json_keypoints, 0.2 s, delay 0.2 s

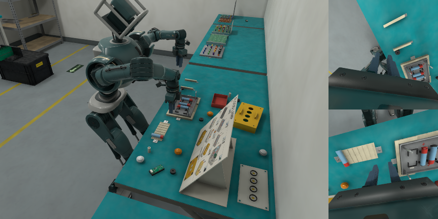R 361 -82 90, 1 1 -100, -1 100 1, 29. L 272 378 150, 1 -1 -100, 79 -62 2, 22. Base. Camera 644 -1100 826, -25 78 -57, 95 32 2
{"right": {"points": [359.3, -82.7, 210.3, 360.7, -105.9, 90.1, 360.5, -57.3, 90.6]}, "left": {"points": [270.3, 379.6, 269.9, 288.1, 365.5, 150.3, 255.4, 391.3, 149.6]}, "base": [0.0, 0.0, 0.000]}

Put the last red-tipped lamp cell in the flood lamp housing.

{"right": {"points": [338.5, -191.4, 190.2, 340.8, -214.9, 70.1, 339.7, -166.2, 70.4]}, "left": {"points": [270.3, 379.4, 270.1, 288.0, 365.5, 150.4, 255.3, 391.2, 149.8]}}
